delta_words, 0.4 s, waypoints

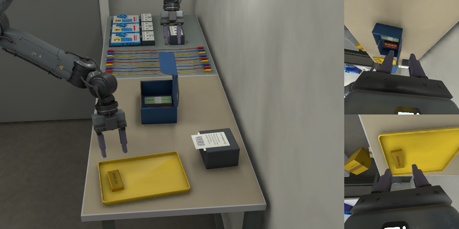R -180 810 1011, 13 93 -34, 94 -1 34, 55. L 3 703 1598, 3 84 -54, 100 1 7, 42. Base. Camera 913, 0 56 83, 100 0 0

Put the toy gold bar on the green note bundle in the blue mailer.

R left 5 near 10 cw 3 L right 0 B500500500
